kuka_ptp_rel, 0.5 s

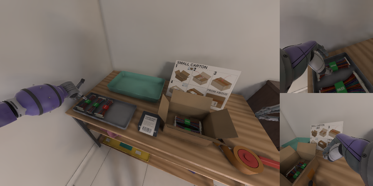R joints 41 48 30 62 89 -88 -17, 477 -487 215, 14 73 -66, 99 -7 14, 0, tips 15 42 124, 22 51 126, 4 50 125, -12 51 122. L joints 74 64 -71 79 34 -60 119, 565 505 88, 38 -10 -92, -20 -98 2, 49, tips 15 -15 124, 24 -78 125, 6 -79 126, -10 -40 66. Torso joints 462. Base. Head 9 43. Camera 154 13 576, 73 11 -68, 15 -99 0

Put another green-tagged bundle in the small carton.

L: PTP_REL {A1 -0.77, A2 -0.85, A3 -0.03, A4 -1.65, A5 -0.54, A6 1.26, A7 0.21}
L: GRIP(48.3)
